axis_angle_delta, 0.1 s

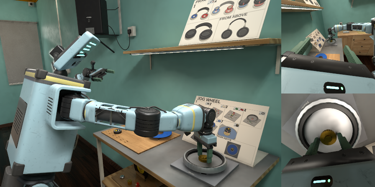R 523 -581 54, 1 1 -100, 35 94 1, 61. L 409 103 418, 19 -98 -7, -92 -15 -36, 110. Base. Camera -220 -1069 538, 60 78 -19, 78 -62 -5

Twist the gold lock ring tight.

right position: 0.0 0.0 0.0; gripper: 5.5
left rotation: 0.19 -0.97 0.18 0.1
base: 0.0 0.0 0.0
